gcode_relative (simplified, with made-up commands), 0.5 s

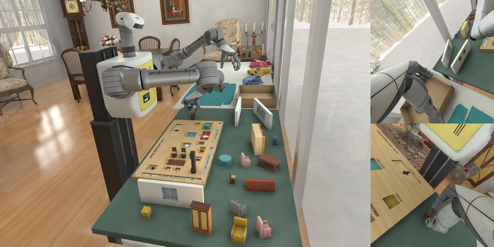R 294 202 31, 0 0 -100, -95 -32 0, 5, tips 16 35 134, 17 64 135, 7 48 77, -11 44 68. L 473 541 235, 0 0 -100, -87 50 0, 104, tips 9 10 133, 25 -112 135, 7 -113 135, -11 -113 131. Base. Camera 645 -1125 596, -26 87 -41, 96 25 -8

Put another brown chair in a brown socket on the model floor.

T1 G91 G1 X2.2 Y-56.8 Z49.6 A0.0 B-0.1 C-1.8 S0.0
T1 M100 (middle) 0.2 0.4 -4.2
T1 M100 (ring) 0.0 1.1 -5.6
